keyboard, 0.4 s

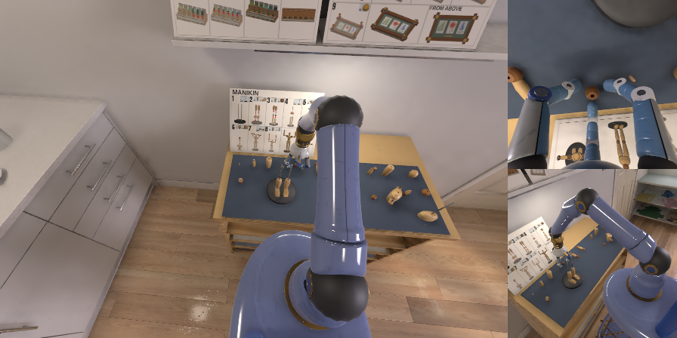R 201 766 560, 0 100 0, -74 0 68, 40, tips 0 -28 147, 24 14 147, -24 14 147. Base. Camera 790, 0 82 57, 100 0 0

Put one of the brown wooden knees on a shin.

> r2 x13 thumb 0 8 0 index -6 -3 0 middle 6 -4 0
